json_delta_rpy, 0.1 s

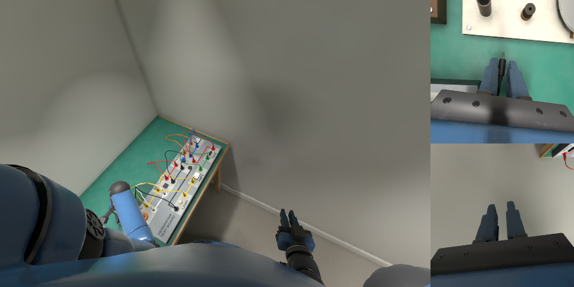R 284 -216 274, 87 0 -49, 0 100 0, 18. L 196 483 22, -41 18 -89, 40 92 0, 18. Base. Camera 101 11 919, 57 9 -82, 16 -99 0

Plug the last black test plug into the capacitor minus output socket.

{"left": {"grip": 0.00}}
